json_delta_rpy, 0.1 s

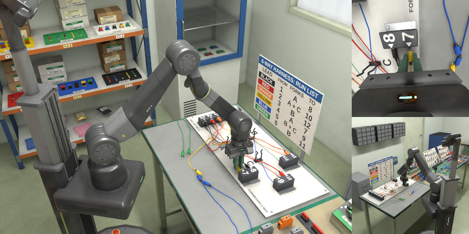R 563 213 51, 3 -5 -100, -82 -57 0, 13. Base. Camera 559 -887 1054, -19 80 -56, 98 21 -4

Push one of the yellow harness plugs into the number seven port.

{"arm": {"position": {"x": 2.4, "y": -3.4, "z": 0.0}, "grip": 0.00}}
